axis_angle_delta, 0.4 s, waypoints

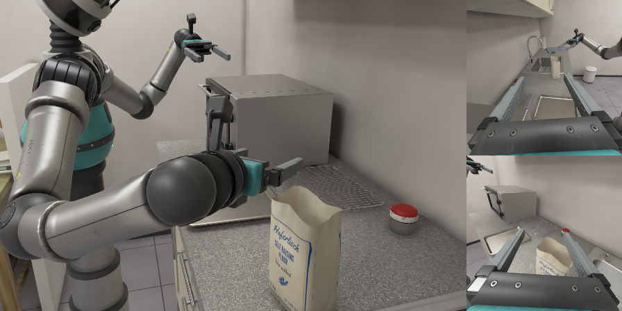R 330 -440 287, 68 71 -18, 72 -69 0, 80. L 376 144 379, 20 -97 -17, -98 -20 -1, 80. Camera 131 -953 496, 25 90 -35, 96 -27 0

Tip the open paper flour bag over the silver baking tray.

right position: 0.0 0.2 -0.2; rotation: -0.41 0.70 -0.58 1.7; gripper: 7.1
